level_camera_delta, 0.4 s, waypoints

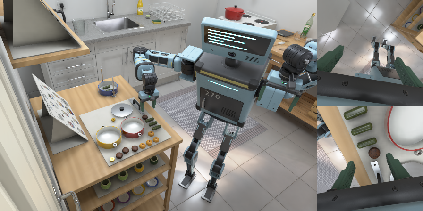R -15 865 1080, -1 100 1, -88 -1 -48, 68. L 513 535 740, 0 100 0, -85 0 53, 110. Base. Camera 970, 4 62 79, 100 -6 0

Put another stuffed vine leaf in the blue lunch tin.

R514534486500490499500 L500500500 B500500500
